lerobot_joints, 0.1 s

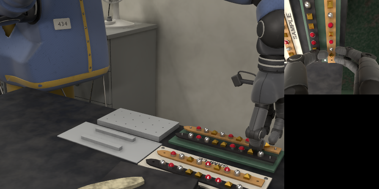R joints 110 7 -128 56 -70 35 43, 1003 -87 26, 0 0 -100, -10 99 0, 17, tips 0 -21 158, 15 19 160, -15 18 160. Torso joints 444. Base. Camera 1312 -801 396, -66 68 -32, 72 70 0
{"j1.pos": 109.6, "j2.pos": 7.1, "j3.pos": -128.2, "j4.pos": 56.0, "j5.pos": -70.4, "j6.pos": 35.4, "j7.pos": 42.7, "grip.pos": 11, "thumb_x.pos": 0.0, "thumb_y.pos": -20.6, "thumb_z.pos": 158.3, "index_x.pos": 15.2, "index_y.pos": 18.6, "index_z.pos": 160.0, "middle_x.pos": -15.2, "middle_y.pos": 18.5, "middle_z.pos": 160.4, "t1.pos": 444.1, "forward.pos": 0.0, "left.pos": 0.0, "turn_left.pos": 0.0}

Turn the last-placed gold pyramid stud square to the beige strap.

{"j1.pos": 109.8, "j2.pos": 7.2, "j3.pos": -128.2, "j4.pos": 56.7, "j5.pos": -70.2, "j6.pos": 35.4, "j7.pos": 41.8, "grip.pos": 11, "thumb_x.pos": 0.0, "thumb_y.pos": -20.3, "thumb_z.pos": 158.8, "index_x.pos": 15.2, "index_y.pos": 18.9, "index_z.pos": 160.2, "middle_x.pos": -15.2, "middle_y.pos": 18.6, "middle_z.pos": 160.5, "t1.pos": 444.1, "forward.pos": 0.0, "left.pos": 0.0, "turn_left.pos": 0.0}
